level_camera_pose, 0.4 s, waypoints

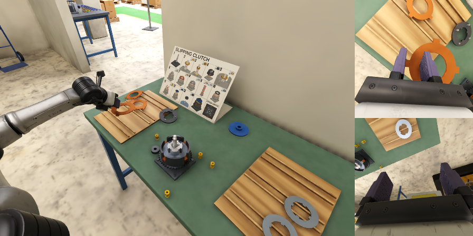R 320 177 109, 0 100 0, 51 0 -86, 94. L -284 455 626, 16 77 62, 98 -7 -18, 29. Base. Camera 613, 0 65 76, 100 0 0
R580544277500600500551500414094 L429614407516577562598493482029 B500500500

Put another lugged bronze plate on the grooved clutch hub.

L460607386533574559589496455018
